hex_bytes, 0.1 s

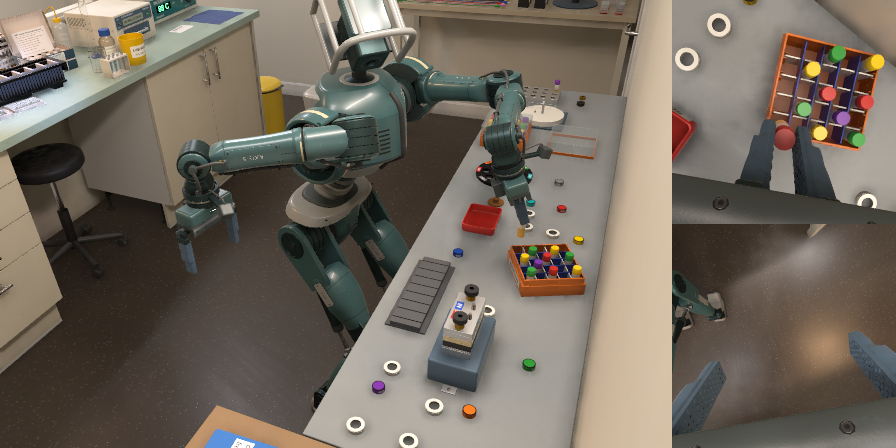R -286 723 1016, 0 100 0, -58 0 -82, 110. L 387 777 1182, 33 95 0, -1 1 -100, 17. Base. Camera 915, -3 55 84, 100 5 0

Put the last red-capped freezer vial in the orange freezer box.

8008008008008008000007F9800814800800800E32800800800
